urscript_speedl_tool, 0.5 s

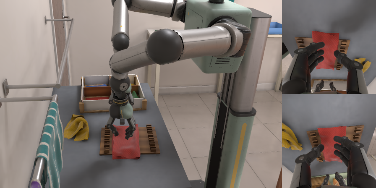R -71 682 1225, 3 100 -9, 100 -2 5, 26, tips 0 -23 145, 23 21 147, 0 21 147, -23 21 147. L -60 686 1035, 3 100 8, -100 3 -4, 26, tips 0 23 145, 23 -21 146, 0 -21 147, -23 -21 147. Base. Camera 800, 1 44 90, 100 -3 0

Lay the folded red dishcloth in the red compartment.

speedl(in_tool([-0.001, 0.007, -0.004, 0.04, -0.01, 0.00]), a=5) # right
rq_move(202) # right
set_thumb([0.000, 0.000, 0.000]) # right
set_index([0.000, 0.000, 0.000]) # right
set_middle([0.000, 0.000, 0.000]) # right
set_ring([0.000, 0.000, 0.000]) # right
speedl(in_tool([-0.003, -0.007, -0.004, -0.05, -0.01, 0.00]), a=5) # left
rq_move(200) # left
set_thumb([0.000, 0.003, 0.001]) # left
set_index([0.000, -0.006, 0.001]) # left
set_middle([0.000, -0.002, 0.002]) # left
set_ring([0.000, -0.004, 0.001]) # left
set_base([0.000, 0.000, 0.000])
